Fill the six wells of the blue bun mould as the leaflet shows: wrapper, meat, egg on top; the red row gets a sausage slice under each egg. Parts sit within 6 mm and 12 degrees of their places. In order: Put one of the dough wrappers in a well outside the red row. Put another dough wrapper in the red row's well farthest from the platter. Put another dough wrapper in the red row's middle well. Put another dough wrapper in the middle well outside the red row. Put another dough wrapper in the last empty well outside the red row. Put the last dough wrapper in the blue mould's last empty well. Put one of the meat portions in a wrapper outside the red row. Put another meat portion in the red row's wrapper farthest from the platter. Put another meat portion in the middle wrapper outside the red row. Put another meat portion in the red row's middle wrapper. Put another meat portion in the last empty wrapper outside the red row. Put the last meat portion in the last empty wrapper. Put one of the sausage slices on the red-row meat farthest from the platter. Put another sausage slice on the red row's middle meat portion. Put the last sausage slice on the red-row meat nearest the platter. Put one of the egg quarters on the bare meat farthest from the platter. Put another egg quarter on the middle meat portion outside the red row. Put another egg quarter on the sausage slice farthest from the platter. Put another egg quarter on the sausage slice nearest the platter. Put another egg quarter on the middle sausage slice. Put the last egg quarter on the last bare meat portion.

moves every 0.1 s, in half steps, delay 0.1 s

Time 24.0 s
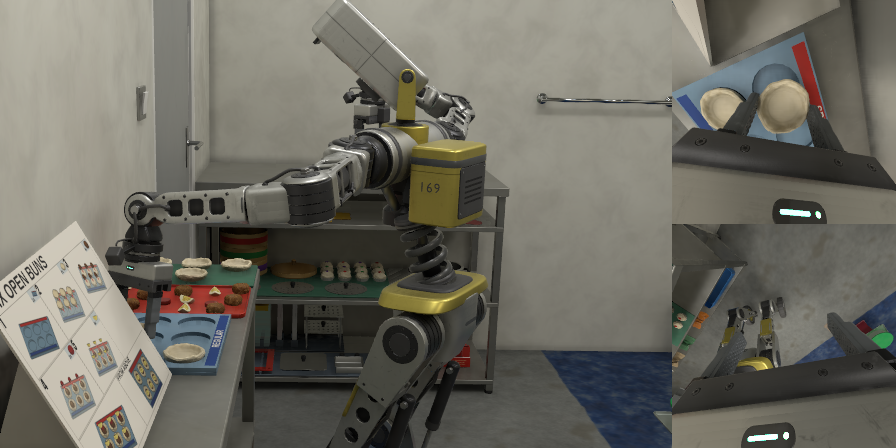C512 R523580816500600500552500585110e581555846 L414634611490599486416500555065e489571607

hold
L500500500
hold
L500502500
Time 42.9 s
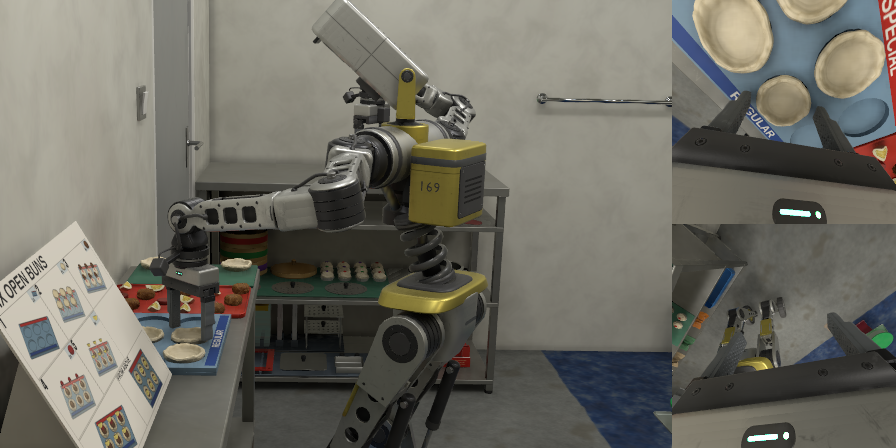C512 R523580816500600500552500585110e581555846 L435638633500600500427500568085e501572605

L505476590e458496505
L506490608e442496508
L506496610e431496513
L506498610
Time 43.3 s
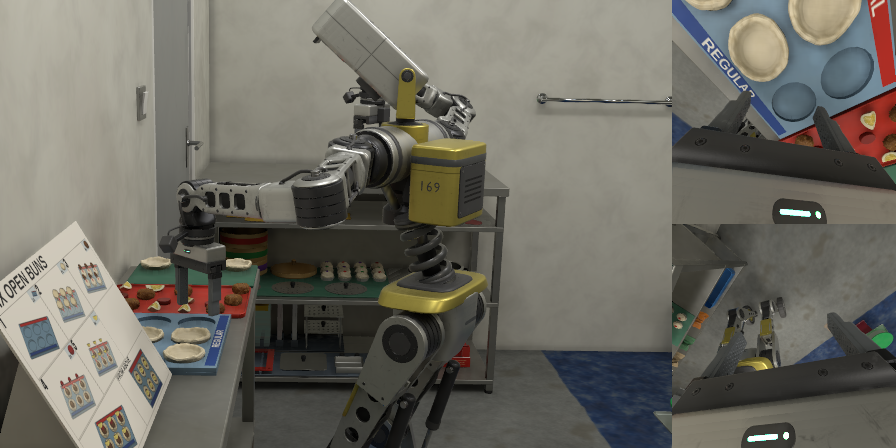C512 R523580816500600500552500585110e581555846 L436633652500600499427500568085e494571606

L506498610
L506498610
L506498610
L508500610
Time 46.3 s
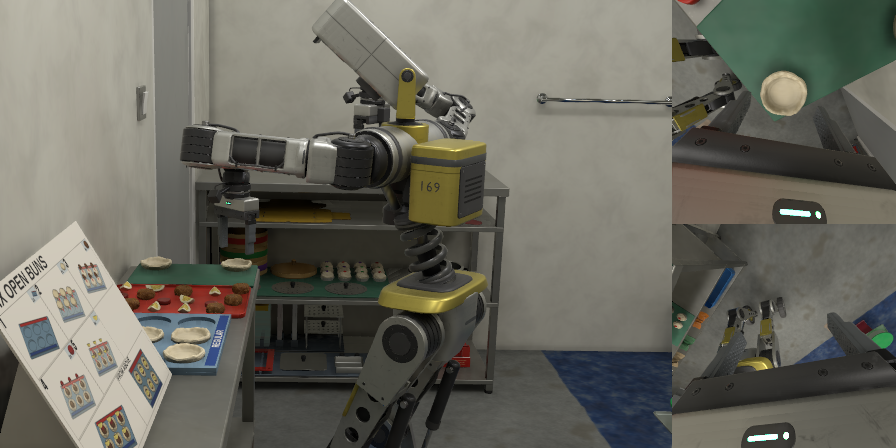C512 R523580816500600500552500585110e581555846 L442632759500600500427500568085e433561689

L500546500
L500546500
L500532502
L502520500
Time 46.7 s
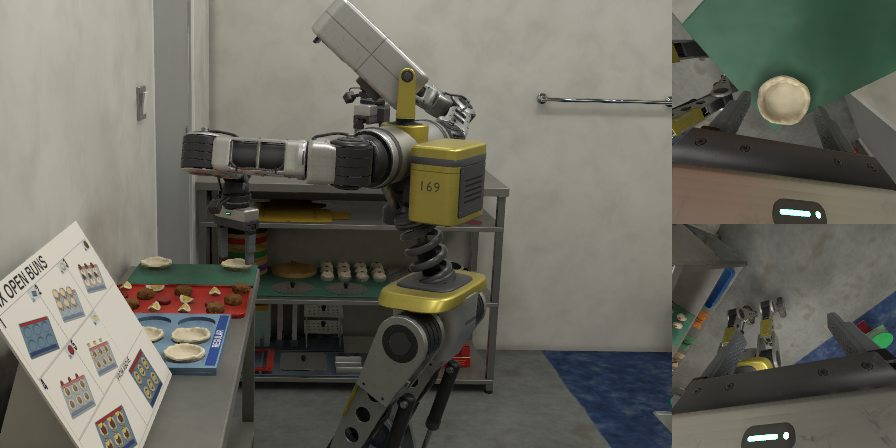C512 R523580816500600500552500585110e581555846 L442639759500600500427500568085e433565690

L500508500
L500502500
L500500500500500500479
hold
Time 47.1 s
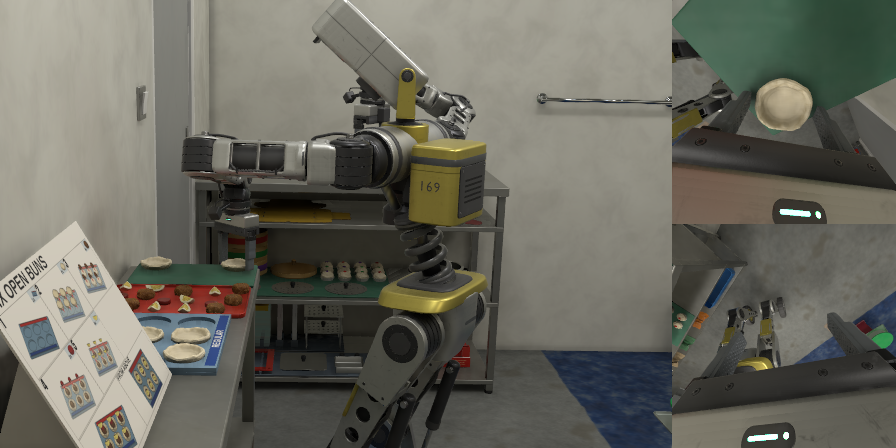C512 R523580816500600500552500585110e581555846 L442641759500600500427500568085e433566691

hold
hold
hold
hold
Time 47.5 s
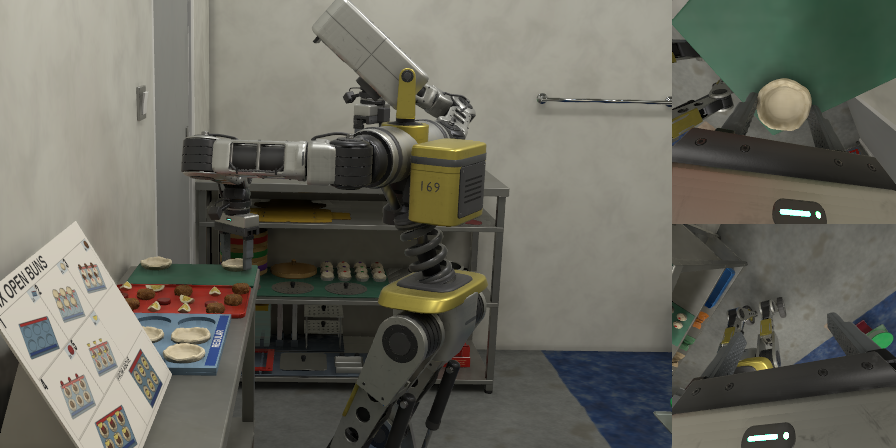C512 R523580816500600500552500585110e581555846 L442641759500600500427500568066e433566691

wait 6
L500496500
L500474496
L499452486
L496458448
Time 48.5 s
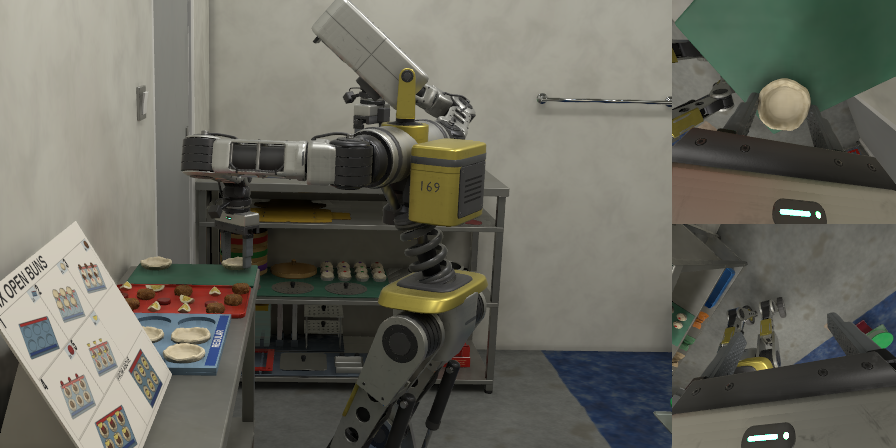C512 R523580816500600500552500585110e581555846 L442639759500600500427500568065e433565690

L493478410
L490492390
L492500386
L492502388e522498388
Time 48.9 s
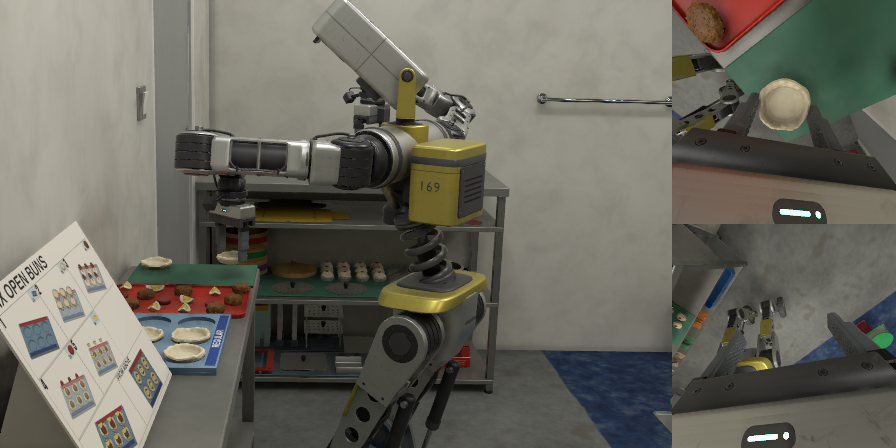C512 R523580816500600500552500585110e581555846 L441633742500600500427500568065e432562672

L492502388e532494389
L492502388
L492502388
L492500388
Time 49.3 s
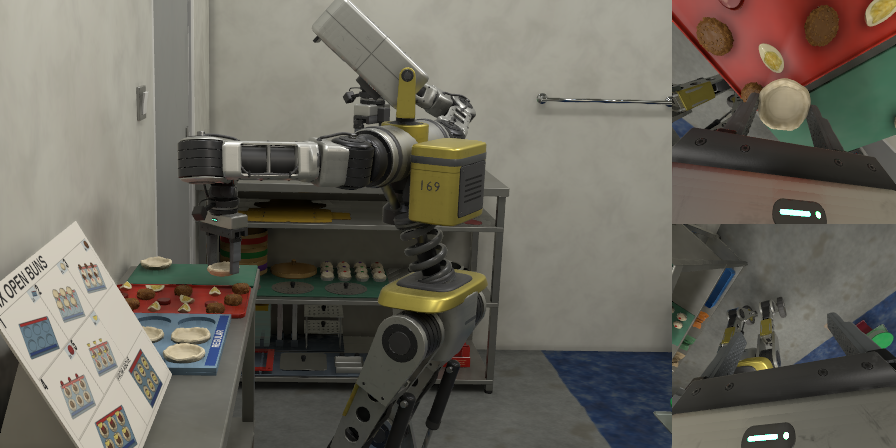C512 R523580816500600500552500585110e581555846 L439633717500600500427500568065e439562647

L492502388
L492502388
L492502388
L492502388
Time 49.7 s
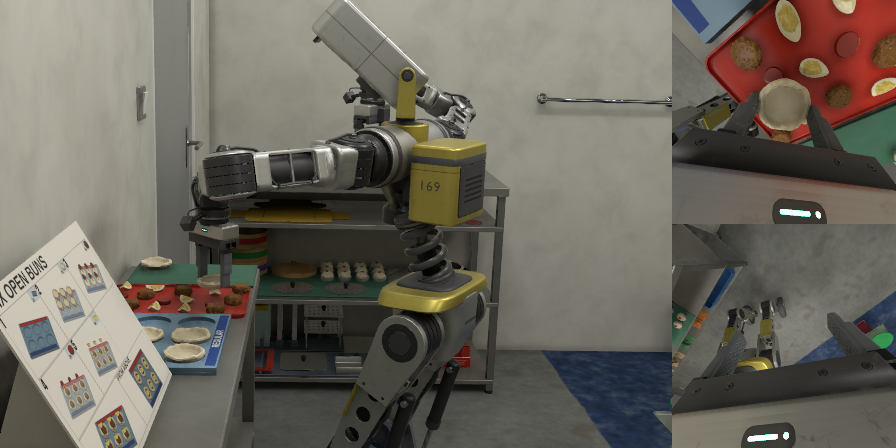C512 R523580816500600500552500585110e581555846 L437634693500600500427500568065e456565624

L492502388e598518441
L490500388e595520453
L490500394e586520466
L494500416
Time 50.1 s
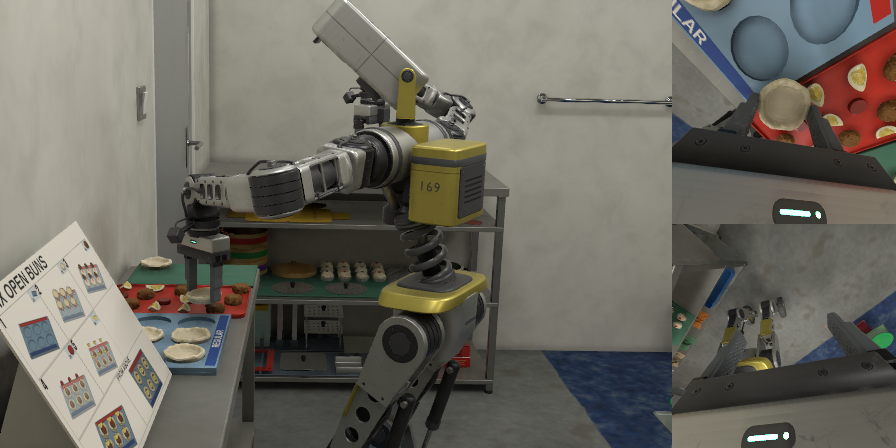C512 R523580816500600500552500585110e581555846 L435634668500600500427500568065e478569610

L496502444
L498500472
L499500492
hold
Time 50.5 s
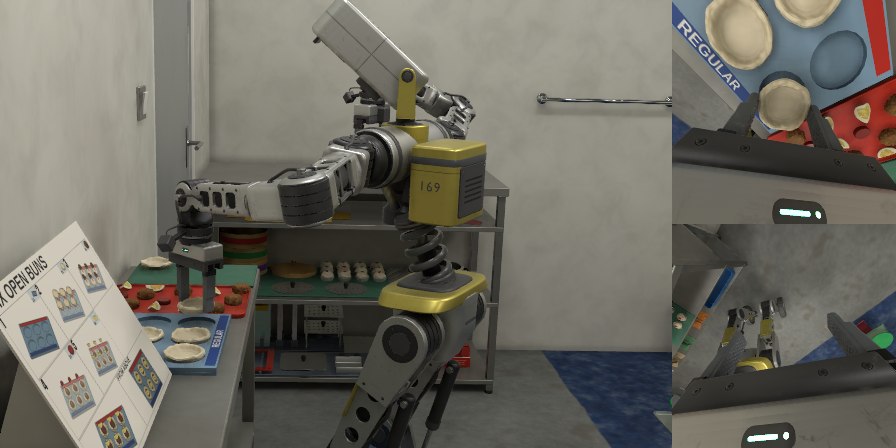C512 R523580816500600500552500585110e581555846 L434634655500600500427500568065e488571607

hold
hold
hold
L500516500
L502532500
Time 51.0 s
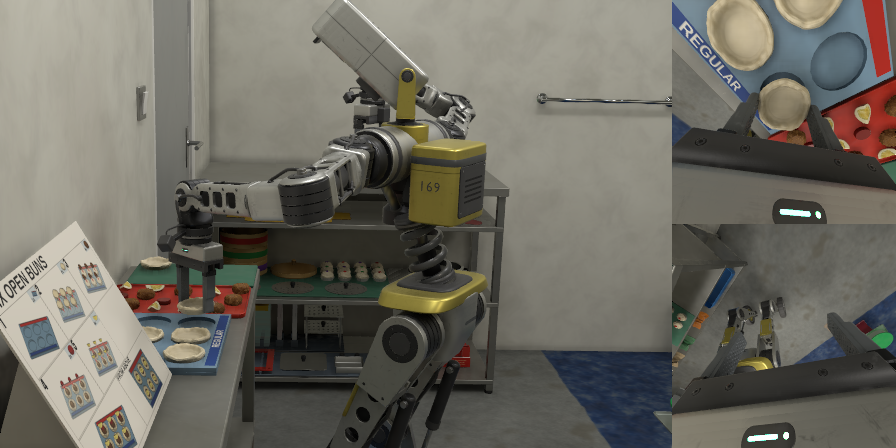C512 R523580816500600500552500585110e581555846 L434635654500600500427500568065e488571607

L502534500
L500524500
L500514500
L500506500500502498520
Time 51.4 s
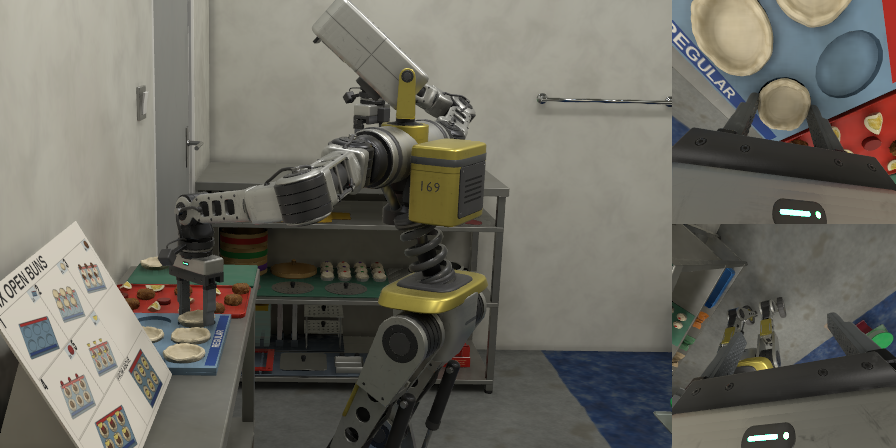C512 R523580816500600500552500585110e581555846 L434641654500600500427500568065e487570607

hold
L500500500502500500500
hold
L500496500
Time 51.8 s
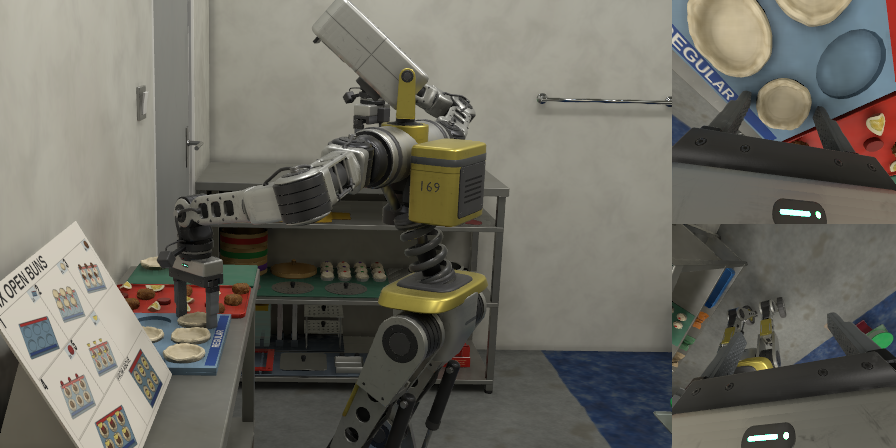C512 R523580816500600500552500585110e581555846 L434642654501600500427500569085e486570608

L498476504
L495456512
L483460543
L470476580
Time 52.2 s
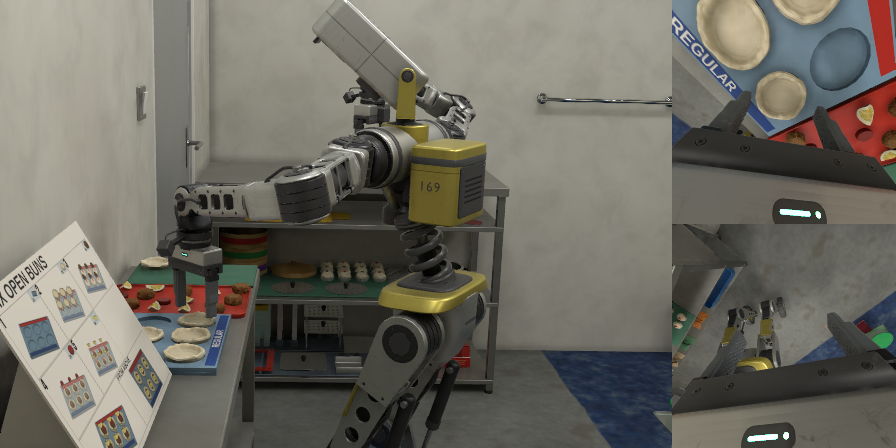C512 R523580816500600500552500585110e581555846 L434635657500600501427500569085e487570607

L461490597
L461496599
L461498597
L461498599
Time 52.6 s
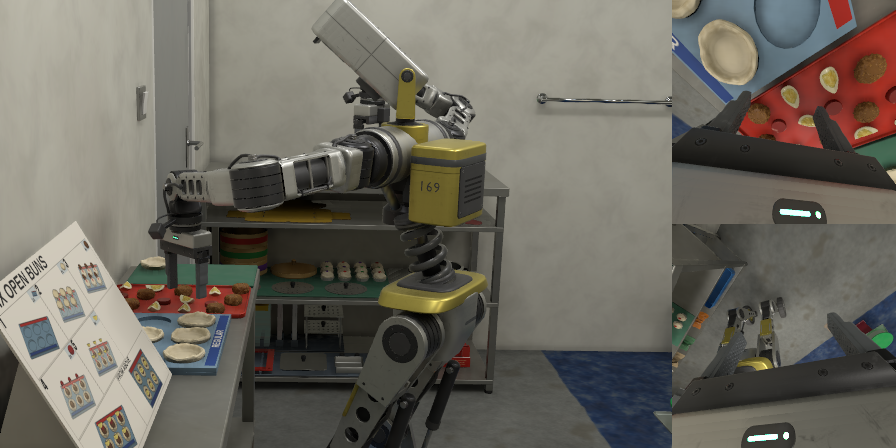C512 R523580816500600500552500585110e581555846 L425633677501600500427501569085e467567616

Re502500500 L461498599e415478576
L461498599
L461496599500500502500
L463498599
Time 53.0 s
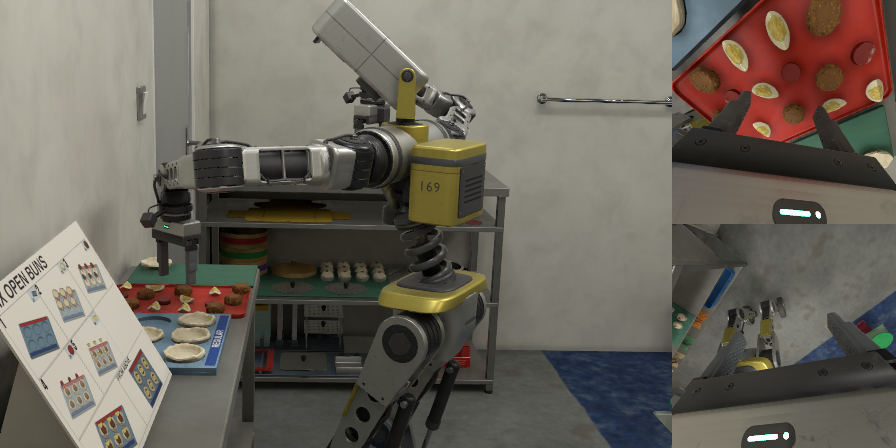C512 R523580816500600500552500585110e581555846 L417633699501600500427501569085e448563633

L461498599
L461498597
L463498599
L461498599e473496602
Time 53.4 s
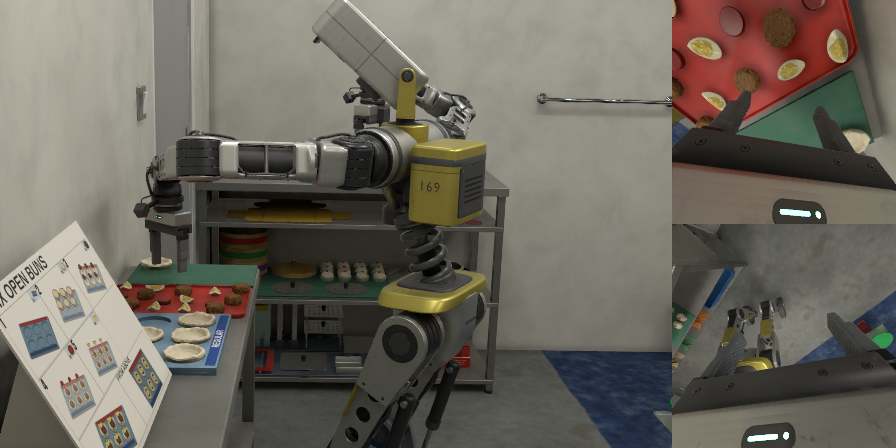C512 R523580816500600500552500585110e581555846 L408632721501600500427501569085e436562654

L461498599
L461496597
L461498597
L461498593
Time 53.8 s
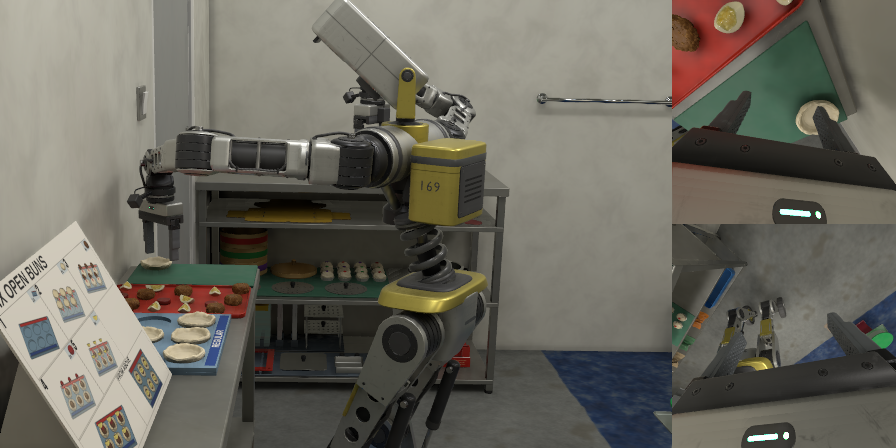C512 R523580816500600500552500585110e581555846 L400632743501600500427501569085e432562677

L471498572
L481500547
L489500521
L496500504
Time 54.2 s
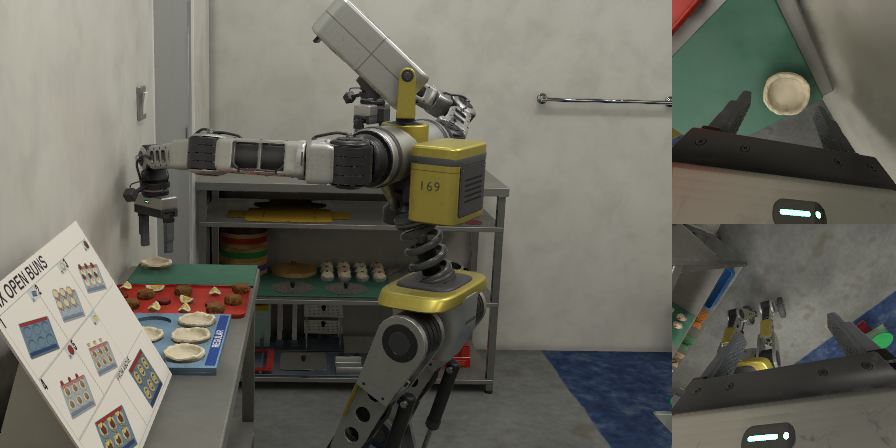C512 R523580816500600500552500585110e581555846 L394631758501600500427501569085e434566698

hold
hold
L498524500
L496546502
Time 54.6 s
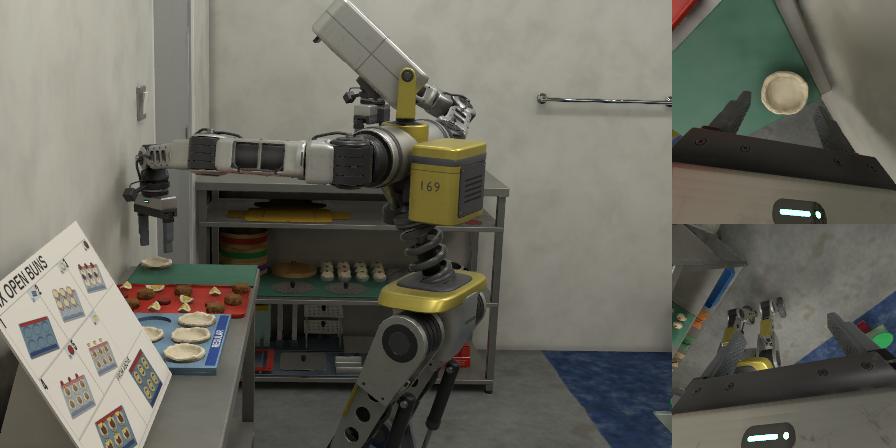C512 R523580816500600500552500585110e581555846 L394632758500600500427500569085e435566699

L498548500
L500534500
L500518500
L500508500
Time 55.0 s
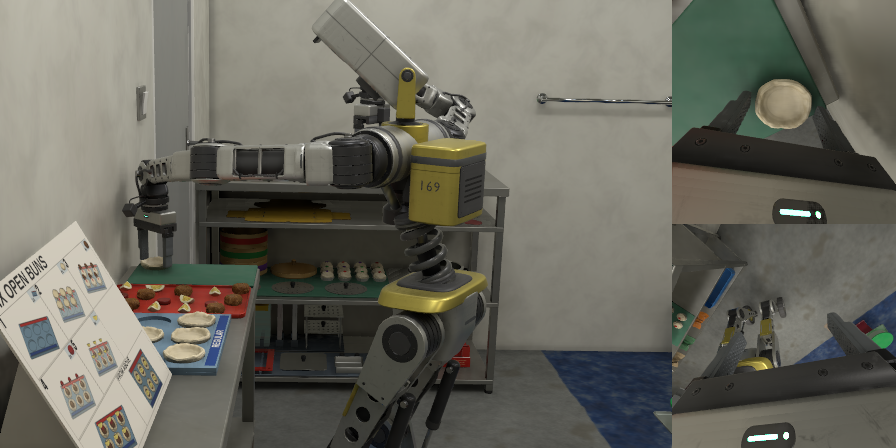C512 R523580816500600500552500585110e581555846 L394641758501600500427500569085e435571700

hold
hold
L500500500500500500479
hold
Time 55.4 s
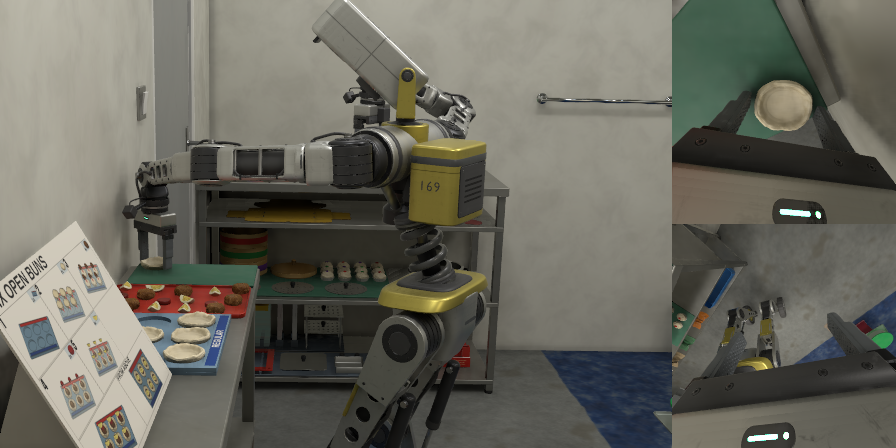C512 R523580816500600500552500585110e581555846 L394642758500600500427500569085e435572701

hold
hold
hold
hold
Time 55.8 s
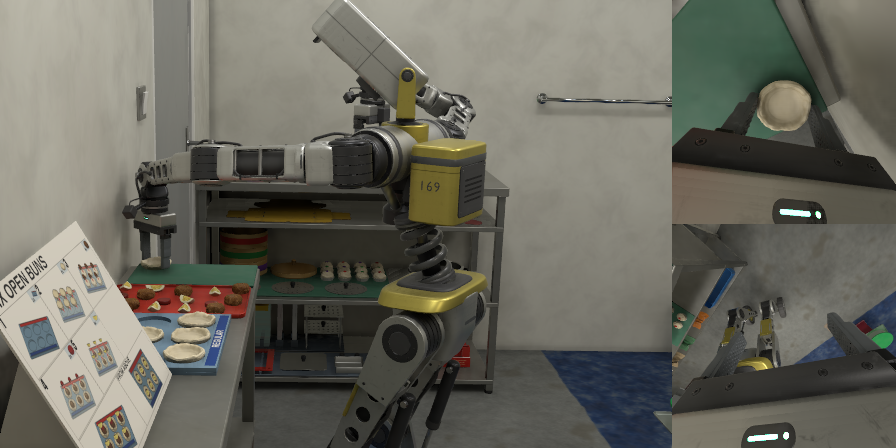C512 R523580816500600500552500585110e581555846 L394642758500600500427500569067e435572701

hold
hold
L500498500
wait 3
L500496500
L502474496e495476492
L503452484e490466473
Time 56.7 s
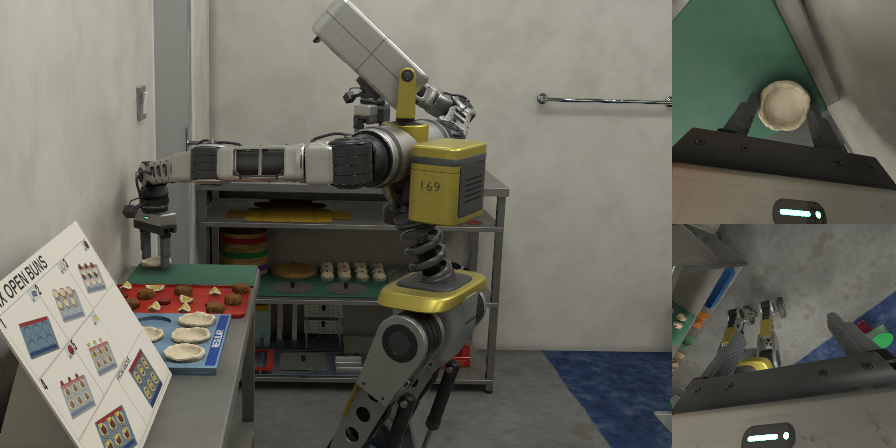C512 R523580816500600500552500585110e581555846 L394641758500600500427500569065e435571701

L508458447e483468427
L515480409e484474389
L520494390e491482376
L522500388e501488382
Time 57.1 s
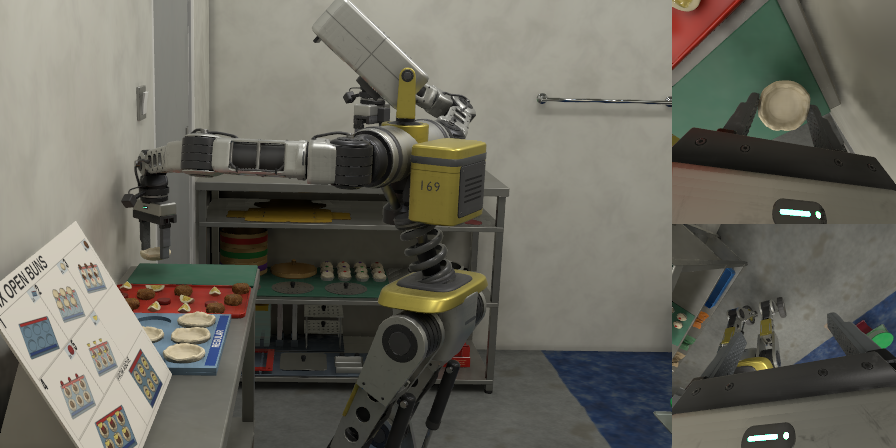C512 R523580816500600500552500585110e581555846 L396633747500600500427500569065e432564686

L520500388e512490387
L520502388e520494392
L522502388e528498396
L520502388e535502401
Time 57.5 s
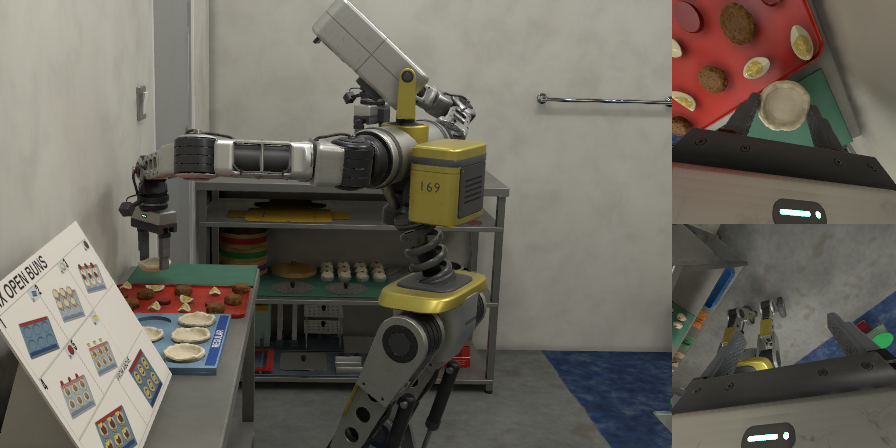C512 R523580816500600500552500585110e581555846 L400633722500600501427500569065e434562661

L520502388e543500405
L520500390
L520502390
L520502390
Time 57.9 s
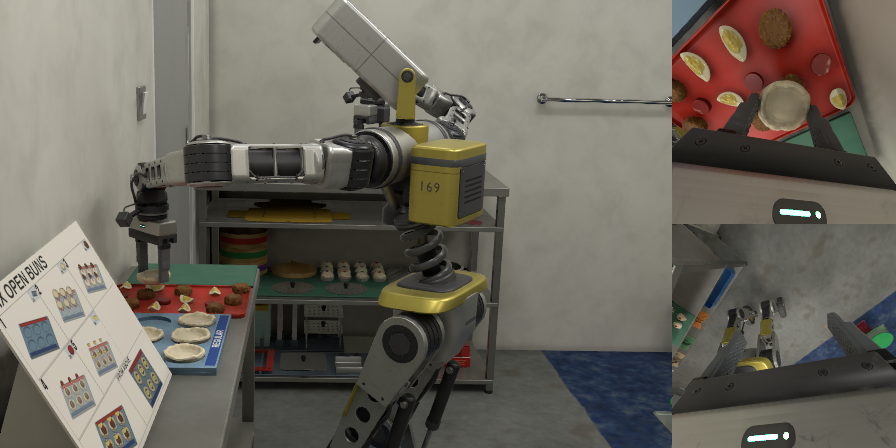C512 R523580816500600500552500585110e581555846 L405634698500600501427500569065e444563639

L520500390
L520500390
L520502390
L520502394
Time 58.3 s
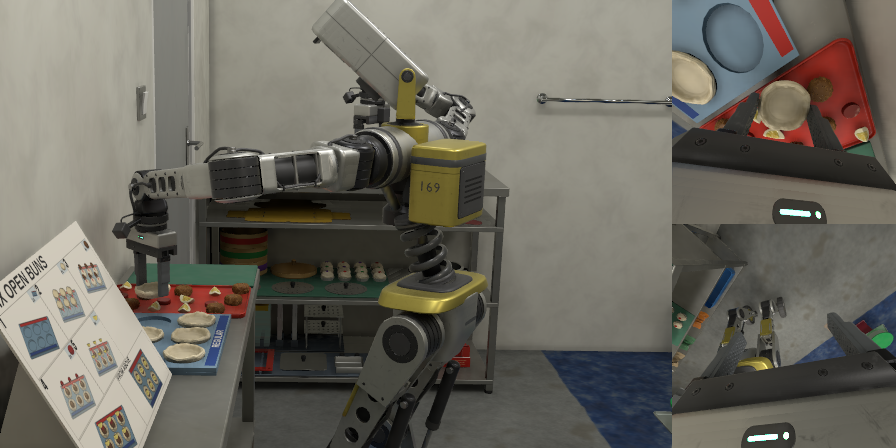C512 R523580816500600500552500585110e581555846 L409634673500600500427500569065e458566622

L516502415
L510502441
L504500472
L501500492
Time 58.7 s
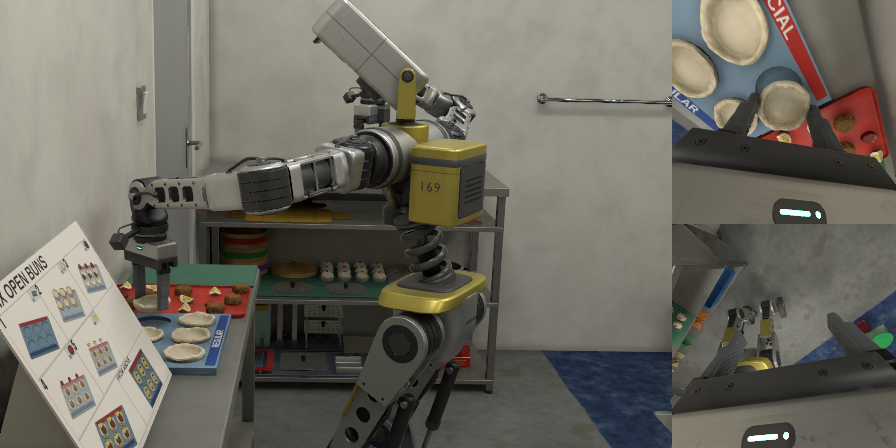C512 R523580816500600500552500585110e581555846 L413634655500600500428500569065e471568614

hold
hold
hold
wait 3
L502516500
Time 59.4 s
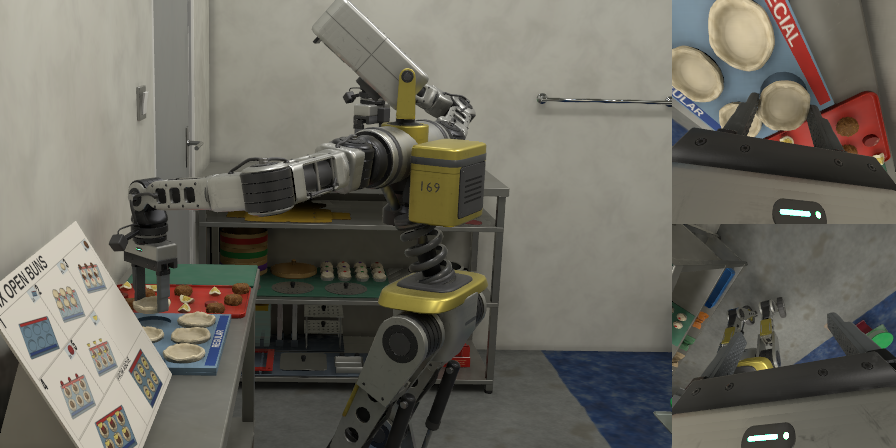C512 R523580816500600500552500585110e581555846 L413634654500600500427500569065e471568613

L502534500500498502500
L502534500
L500524500500500500500
L500512500
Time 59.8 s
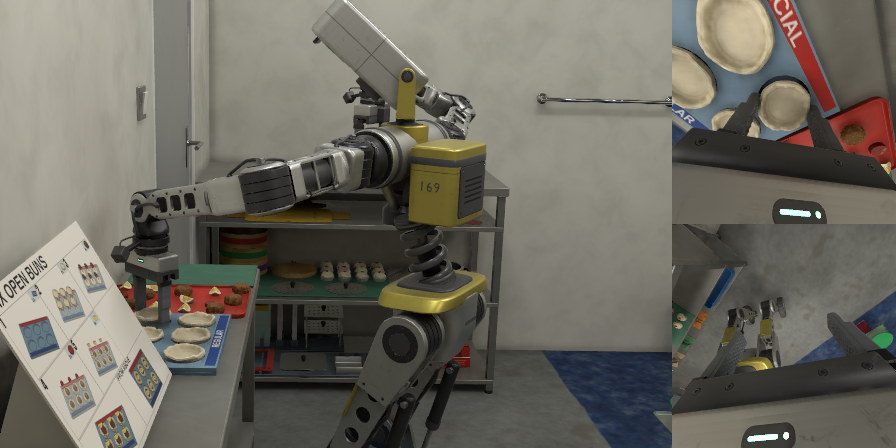C512 R523580816500600500552500585110e581555846 L413640654500600500427500568065e471568614

L500506500500500500515
hold
hold
hold
